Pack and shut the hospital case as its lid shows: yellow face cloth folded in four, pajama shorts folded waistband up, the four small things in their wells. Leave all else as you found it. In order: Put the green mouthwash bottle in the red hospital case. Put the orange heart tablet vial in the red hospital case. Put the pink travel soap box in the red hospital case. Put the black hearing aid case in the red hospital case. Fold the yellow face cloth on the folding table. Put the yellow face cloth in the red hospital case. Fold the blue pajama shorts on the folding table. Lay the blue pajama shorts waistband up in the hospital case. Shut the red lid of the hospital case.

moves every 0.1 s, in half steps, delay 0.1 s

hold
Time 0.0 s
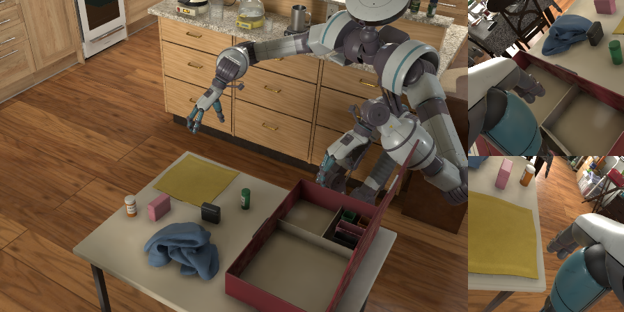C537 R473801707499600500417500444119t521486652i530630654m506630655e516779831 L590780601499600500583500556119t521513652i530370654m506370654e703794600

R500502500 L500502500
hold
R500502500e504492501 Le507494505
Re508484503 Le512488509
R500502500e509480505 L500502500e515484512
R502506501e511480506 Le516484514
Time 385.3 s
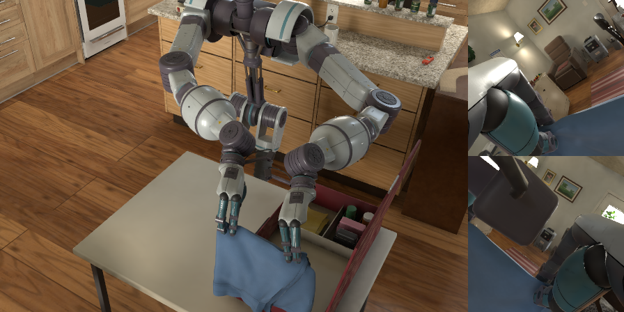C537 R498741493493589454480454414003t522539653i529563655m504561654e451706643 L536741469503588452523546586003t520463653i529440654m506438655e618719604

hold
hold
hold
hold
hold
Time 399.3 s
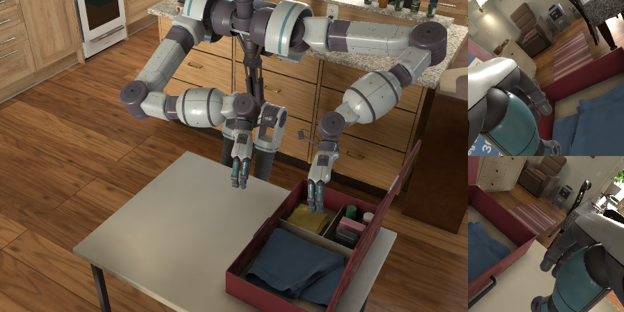C537 R506779591498598478475479406040t521528653i529588654m506588654e406749671 L566776558504597477529520593040t521472653i530411654m506411654e663681650

R454484528500504500500e461494526 L484478515
R453486530e460494528 L483480517501504503500
R454484528502502501500e460492528 L481478517501504503500
R454486528502502501500e460492528 L484480515501504503500
R462490523e468494523 L487484512
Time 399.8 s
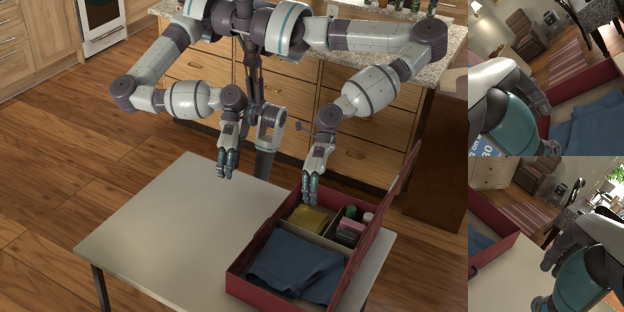C537 R494775598498598478473479406040t521528653i529588654m506588654e396748679 L562770562501598478532520592040t521472653i530411654m506411654e663678652

R473492516e477494517 L490488509500502500500
R487496508 L494494504500502500500
hold
hold
hold
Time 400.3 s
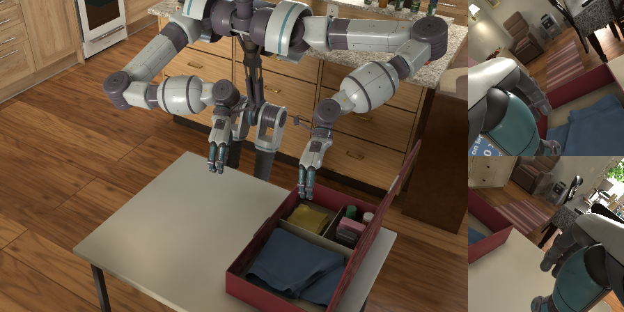C537 R489773601498598479473479406040t521528653i529588654m506588654e392747681 L560768564500598478534521592040t521472653i530411654m506411654e663678652

hold
hold
R498490499500498500500t500504500i500497500m500497500 L511504517502504501500
R498478499500494500500t500505500i500496500m500495500 L525508532504506499500
R496464499502488501500t500505500i500496500 L541510553506510500500
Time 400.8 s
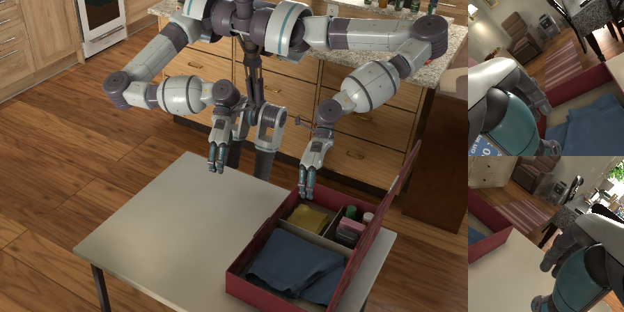C537 R489772601498598479474479406035t521531653i529586654m506586654e392746681 L562769566500598479536519591040t521472653i530411654m506411654e664674655

R496456499502484501500t500504500i500496500m500495500 L548514566509514499500
R494450498502482501500i500498500m500499500e478462501 L554516575509516499500
R496452499502482501500t501511497i500493498m500497499e478460501 L554518575510516497500
R495450496502482501500t500501500i500498500m500499500 L555518573511516498500
R495450496502482501500t500505499i500497500m500498500 L555518573511516498500
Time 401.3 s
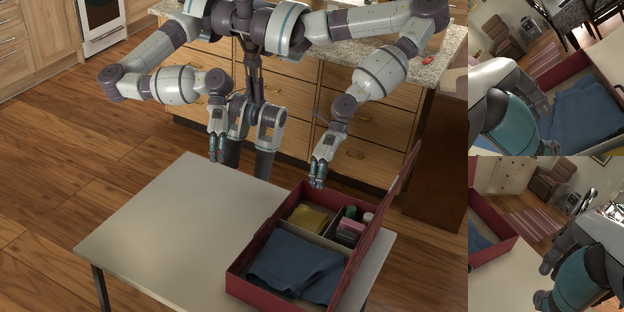C537 R488760600500598480489480403020t522539652i529579653m506581654e387737681 L575773585499599487548512587040t521472653i530411654m506411654e665657671

R493450495502482501500t499496501i500503501m500500501 L555520573511516500500
R494450498502484501500i500501501 L556518575511516500500
R494450498502484501500e484464503 L556518573511516498500
R494452498502482501500e483462505 L555518573511516498500
R495452496502482501500e483464505 L553524572511516498500
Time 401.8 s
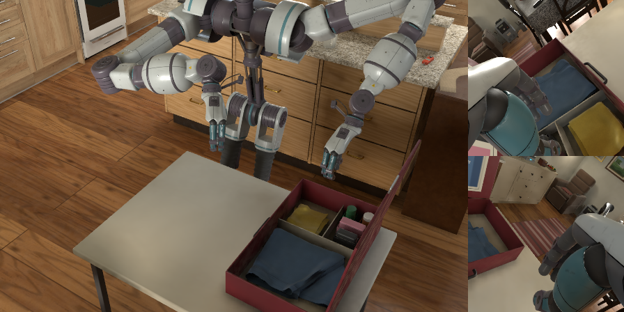C537 R487747600502598482505482402025t521536653i529580655m506581655e382728682 L589778604499600495560505580040t521472653i530411654m506411654e662643684

R495452496502482501500e486468503 L553530572511516498500
R495452496502482501500e489468502 L547540570507518498500
R495450496502482501500e489468502 L542548566504520499500
R497452497502484501500e490470503 L536558564503522499500
R497450497502484501500e491470501 L535564562503522499500
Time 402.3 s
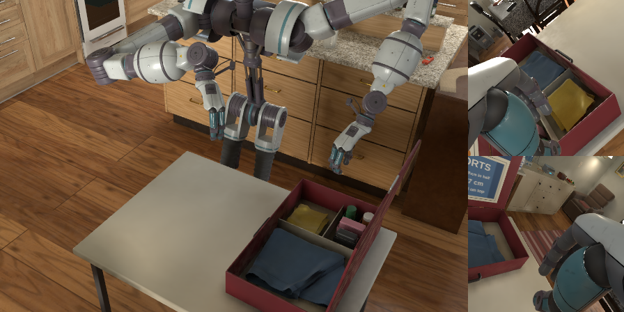C537 R486734599503599484520483403025t521536653i529580655m506581655e380720683 L600789622500600499573501569040t521472653i530411654m506411654e664644691

R495452496502482501500e491470501 L531566560502522501500
R493452495502482501500 L533566561502522501500
R495450496502482501500 L531564560501522498500
R496452499502484501500 L530562558501520498500
R496460499503486499500 L525552549503516499500
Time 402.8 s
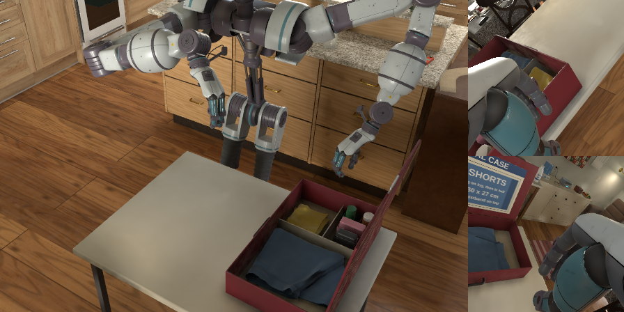C537 R484722599505599486535485407025t521536653i529580655m506581655e378713682 L608806638500600499585501553040t521472653i530411654m506411654e669655695

R499472497503490499500 L519538536503512499500
R497486497 L508520518
R498496499500498500500 L502508505500504500500
hold
R500500500
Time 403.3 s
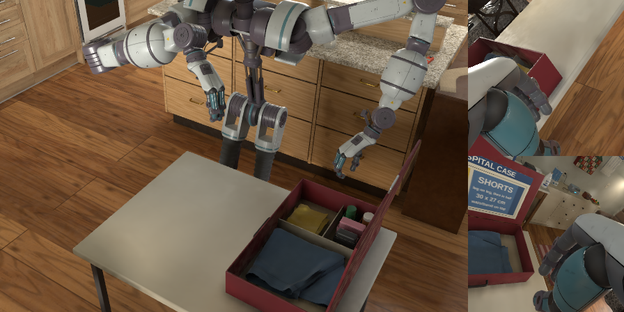C537 R484718598506599487540486409025t521536653i529580655m506581655e378711682 L611811642500600499588501548040t521472653i530411654m506411654e670658695

hold
B500502500
B500506500
B499511500
B499516500
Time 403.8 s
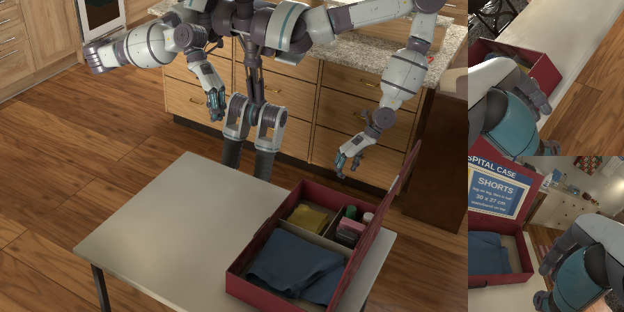C537 R485718598506599487539486409025t521536653i529580655m506581655e380711681 L612810642500600500588500548040t521472653i530411654m506411654e672658694

B498521500
B498525499
B498528499
B498531499
B498534500
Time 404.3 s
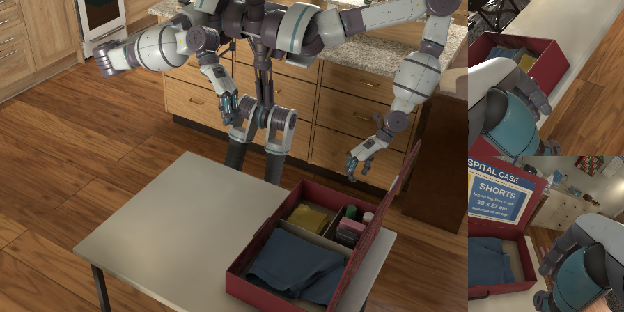C537 R497718592506599487539486409025t521536653i529580655m506581655e391711676 L624811636500600500588500548040t521472653i530411654m506411654e684658687

L500500500 B498536500
B497538500
B497539499
B497540499
B497540499
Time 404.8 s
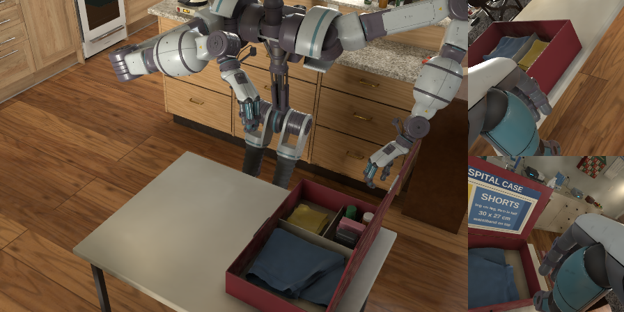C537 R514718583506599487539486409025t521536653i529580655m506581655e408711667 L641811626500600500588501548040t521472653i530411654m506411654e701658678

B497540500
B498539500
B498537500
B498535499
B497532499
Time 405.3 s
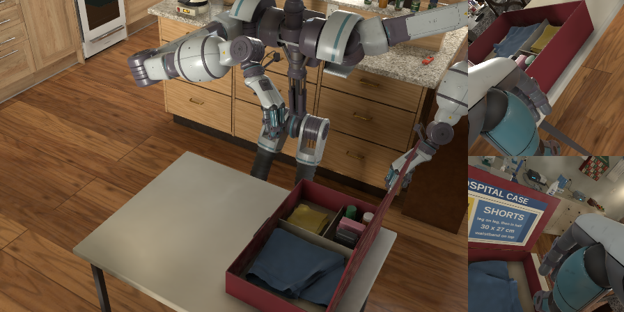C537 R532718573505599487539486409025t521536653i529580655m506581655e426711658 L658811617499600500588501548040t521472653i530411654m506411654e718658669

B498529499
B498525500
B499522500
B499518500
B499513500
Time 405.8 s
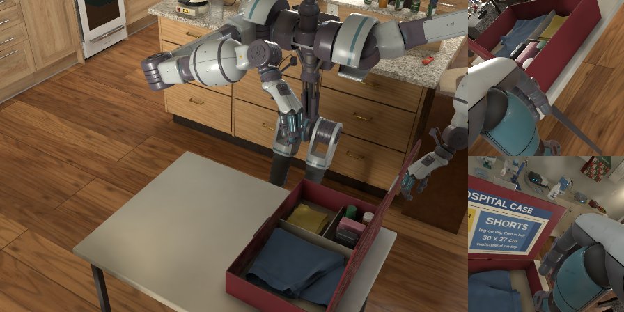C537 R543718567505599487539486409025t521536653i529580655m506581655e437711652 L669811611499600500588501547040t521472653i530411654m506411654e729658663

B499508500
hold
hold
hold
hold
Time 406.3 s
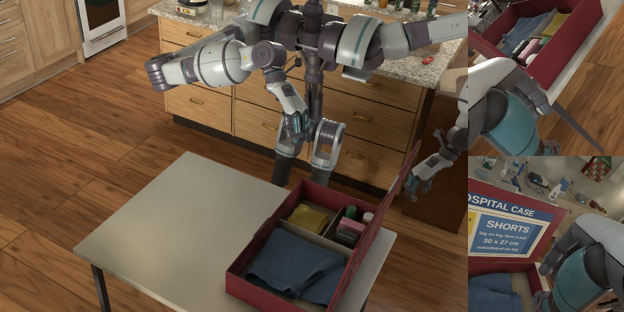C537 R544718567505599487539486409025t521536653i529580655m506581655e439711651 L671811610500600500588501547040t521472653i530411654m506411654e731658662

hold
hold
hold
hold
hold
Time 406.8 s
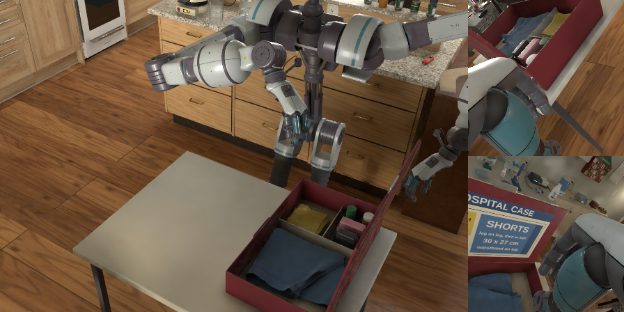C537 R545718567505599487539486409025t521536653i529580655m506581655e439711651 L671811610500600500588501547040t521472653i530411654m506411654e731658662

R512496491500496500500
R528494480502490501500
R548490468503482503500
R559488460503478503500
R566484453503476503500
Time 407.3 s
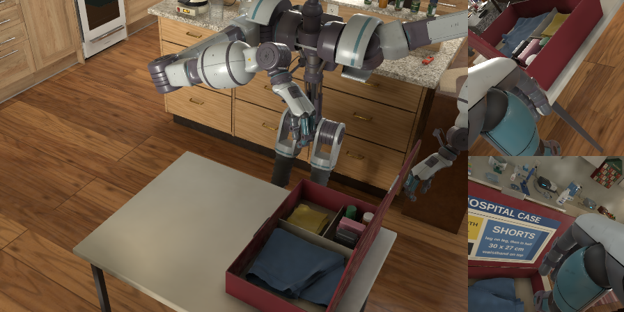C537 R553716561505599489549488414025t521536653i529580655m506581655e445709644 L671811610500600500588500547040t521472653i530411654m506411654e731658662

R567484456504476501500
R567484456504476501500
R564484457504476501500
R564484457503476503500e564478453
R565484455501476503500e566476453
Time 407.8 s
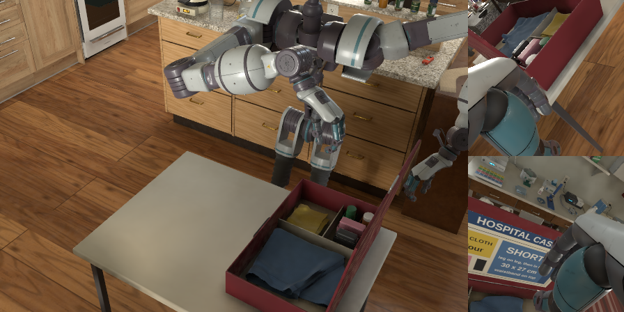C537 R569712550505600495567493426025t521536653i529580655m506581655e462704630 L671811610500600500588500547040t521472653i530411654m506411654e731658662

R567486456501476503500
R565488455504478501500
R567490456503480503500e570456466
R567494456503482503500e563430472
R568500459501486503500e561418477
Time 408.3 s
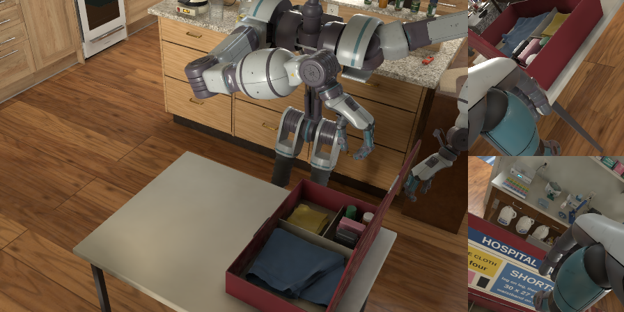C537 R587709539502600499580497440025t521536653i529580655m506581655e480694620 L671811610500600500588501547040t521472653i530411654m506411654e731658662

R565512460503490503500e564426481
R566514458502494505500e573428481
R566516458502496505500e578434483
R568518459502496505500e586444484
R565514460501494504500e589452488
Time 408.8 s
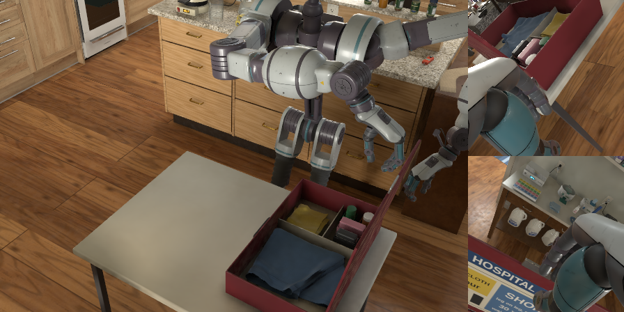C537 R604713529498600503584503446025t521536653i529580655m506581655e501677615 L671811610500600500588500547040t521472653i530411654m506411654e731658662

R555512466e576472489
R539508476499498502500
R517504487499498502500
hold
hold
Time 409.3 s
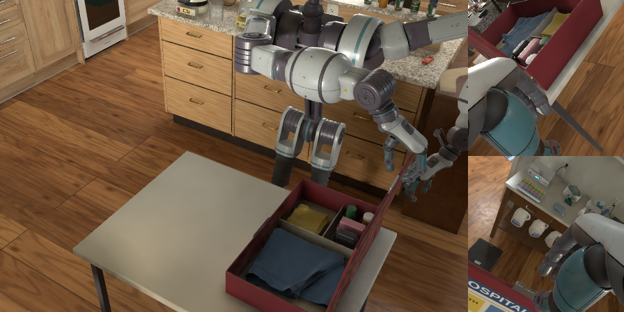C537 R612715523495600503585506448025t521536653i529580655m506581655e514674613 L671811610500600500588501547040t521472653i530411654m506411654e731658662

hold
hold
R502506501
R503510499
R503512499
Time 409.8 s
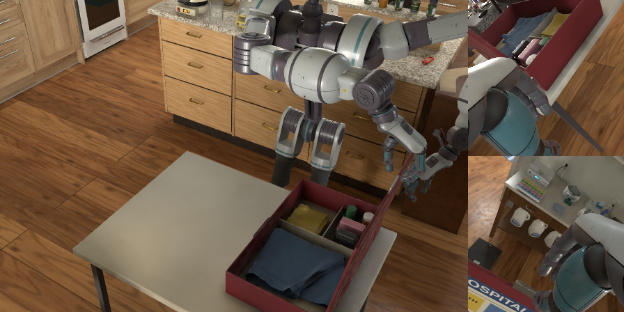C537 R612715523495600503585505448025t521536653i529580655m506581655e513674613 L671811610500600500588501547040t521472653i530411654m506411654e731658662

R500512500
R500512500
R500512500
R500512500
R500512500
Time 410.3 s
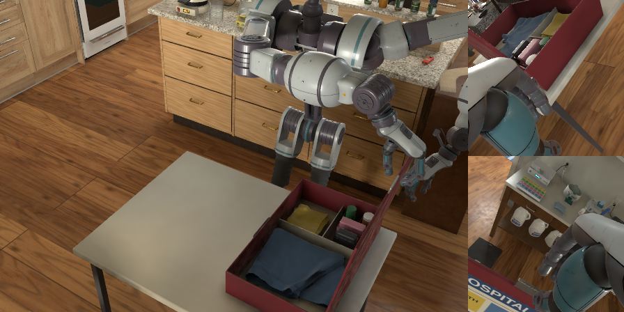C537 R613719523495600503585505448025t521536653i529580655m506581655e513676613 L671811610500600500588501547040t521472653i530411654m506411654e731658662

R500512500
R500512500
R500512500
R497512501
R497512501
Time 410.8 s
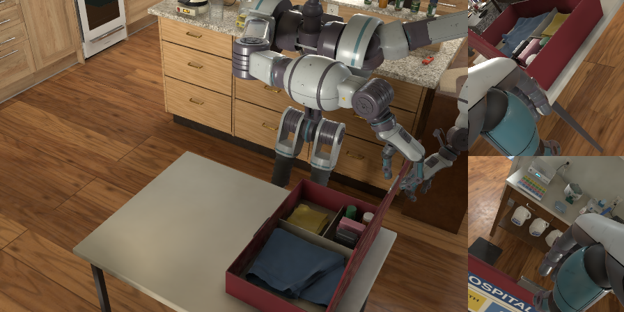C537 R612722523496600503585505448025t521536653i529580655m506581655e512678612 L671811610500600500588501547040t521472653i530411654m506411654e731658662

R497512501
R499512502
R499512502
R500512500
R498512499
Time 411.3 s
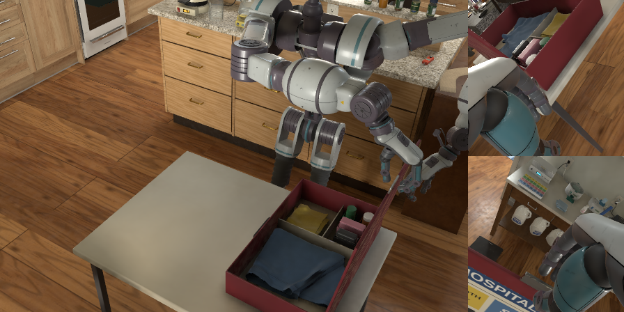C537 R612725524495600503585505448025t521536653i529580655m506581655e511680612 L671811610500600500588501547040t521472653i530411654m506411654e731658662

R497512501
R497512501e496500501
R499512502e496498501
R499512502
R499512502
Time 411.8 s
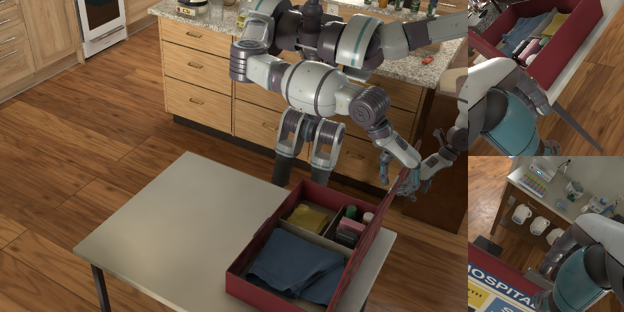C537 R612728524496600503585505448025t521536653i529580655m506581655e510680612 L671811610500600500588500547040t521472653i530411654m506411654e731658662

R500506500
R500504500
hold
hold
Ri501497500m500498500
R497500503501502498500t500504501i501495500m500495500
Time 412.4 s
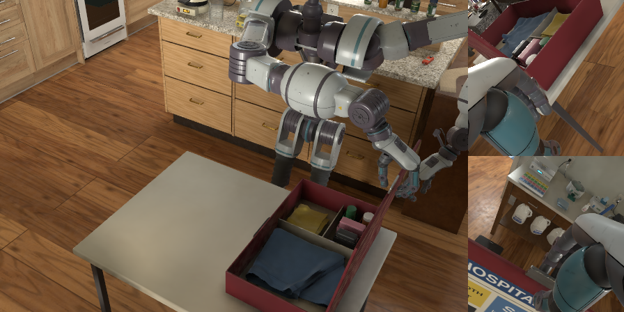C537 R612729524495600503585505448025t521536653i529580655m506581655e510681612 L671811610500600500588501547040t521472653i530411654m506411654e731658662

R492498505
R489498507499500497500t500501500m500499500
R489498507t500502500m500499500
R489500507499500497500
R489498507t500502500
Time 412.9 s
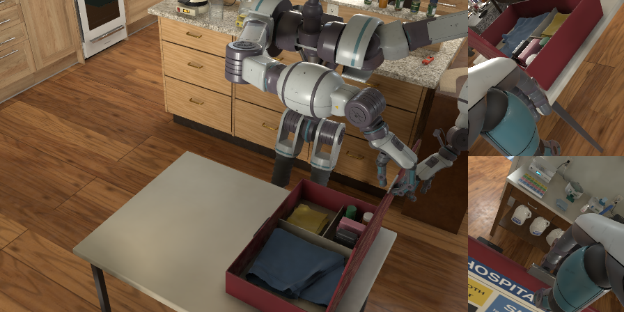C537 R610729525497600502585504448017t521539654i530576655m506577655e506681613 L671811610500600500588501547040t521472653i530411654m506411654e731658662

R489498507499500497500i499500499
R489498507
R487500506499500497500
R489500507
R489500507
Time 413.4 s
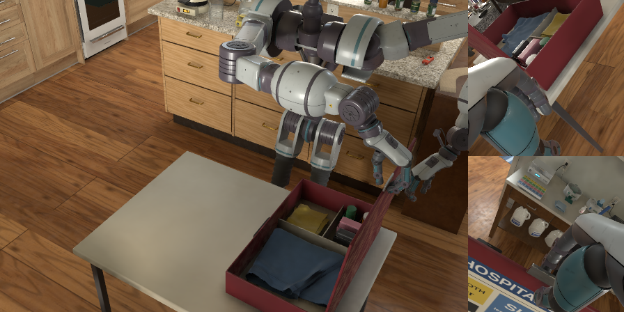C537 R607728527499600501585501448016t522540654i529576654m506576655e501682614 L671811610500600500588501547040t521472653i530411654m506411654e731658662

R489498507499500497500
R489500507
R489500507499500497500
R489500507
R487500506499500497500e483494507
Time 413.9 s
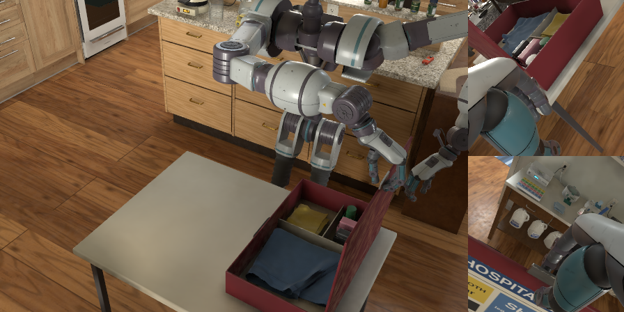C537 R604728529501600500585499448016t522540654i529576654m506576655e496682615 L671811610500600500588501547040t521472653i530411654m506411654e731658662

R489500507e483496507
R489498507499500497500e483498507
R489500507
R488498504499500497500
R489500507
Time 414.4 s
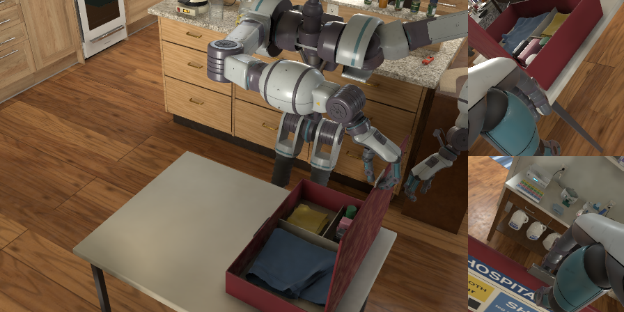C537 R601728530503600499585497448016t522540654i529576654m506576655e491682617 L671811610500600500588501547040t521472653i530411654m506411654e731658662

R489502507
R489500507499500497500
R489500507
R489502507499500497500
R489500507
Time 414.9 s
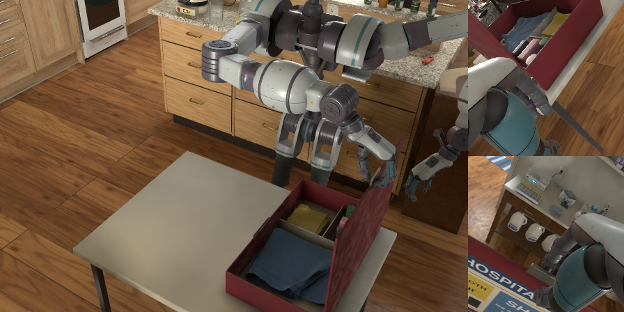C537 R599728532504600498585495448016t522540654i529576654m506576655e487683618 L671811610500600500588501547040t521472653i530411654m506411654e731658662

R489502507499500497500
R489500507
R489502507
R489500507499500497500
R489502507
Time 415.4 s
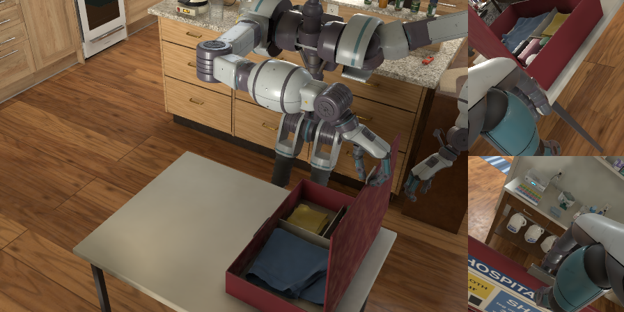C537 R596728533506600497585493448015t522540654i529576654m506576655e483684620 L671811610500600500588501547040t521472653i530411654m506411654e731658662

R489502507
R489500507499500497500
R489500507
R489502507499500497500
R489502507
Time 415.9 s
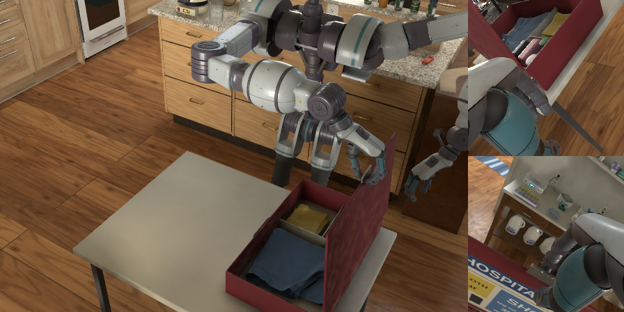C537 R593729535508600496585491448015t522540654i529576654m506576655e479685621 L671811610500600500588501547040t521472653i530411654m506411654e731658662

R490502505499500497500e485498507
R490502505
R489502507
R489502507499500497500
R489502507
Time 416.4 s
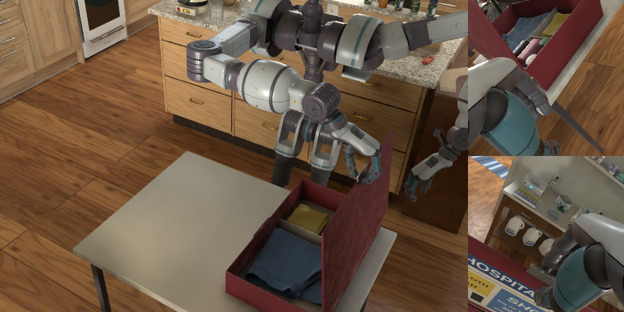C537 R591729537510599495585489448015t522540654i529576654m506576655e475686623 L671811610500600500588501547040t521472653i530411654m506411654e731658662

R489502507499500497500
R489502507
R489502507499500497500
R489502507
R492502504
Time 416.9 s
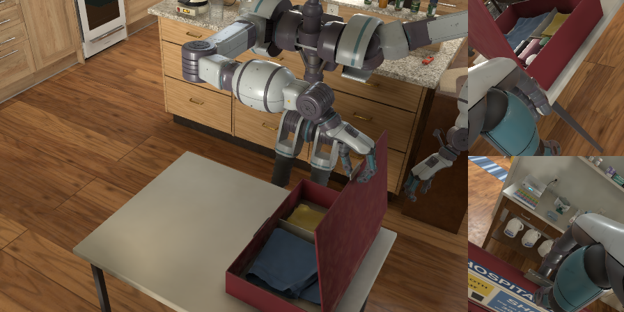C537 R588730538512599493584486448015t522540654i529576654m506576655e471687625 L671811610500600500588501547040t521472653i530411654m506411654e731658662

hold
hold
hold
hold
R492502505498500499500
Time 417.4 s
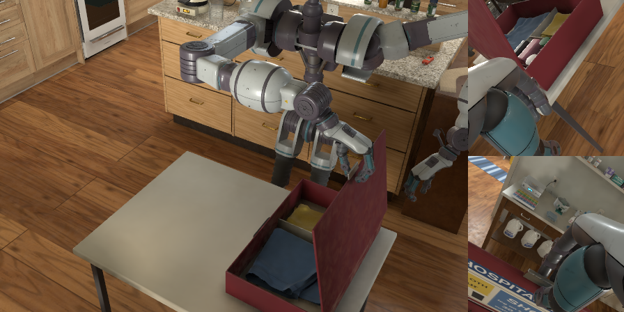C537 R587730539512599493584486448016t522540654i529576654m506576655e470688625 L671811610500600500588501547040t521472653i530411654m506411654e731658662

R483504511497500497500
R473508516496498494500
R465510519496498494500e457516525
R462512523496500494500e454516528
R462512523496500492500e453520530
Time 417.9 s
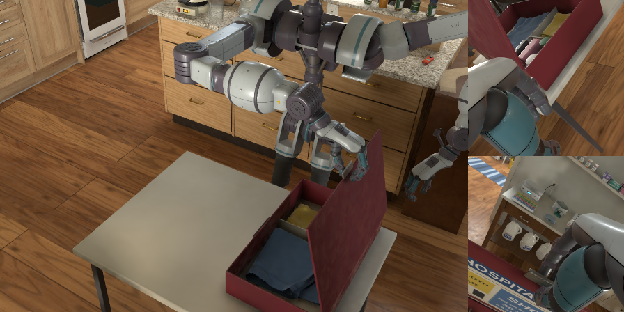C537 R582731542515598490584482449016t522540654i529576654m506576655e462691630 L671811610500600500588501547040t521472653i530411654m506411654e731658662

R464514523496500492500
R465516521496500492500
R465516521496500492500
R465518521496500492500
R465518521496500492500
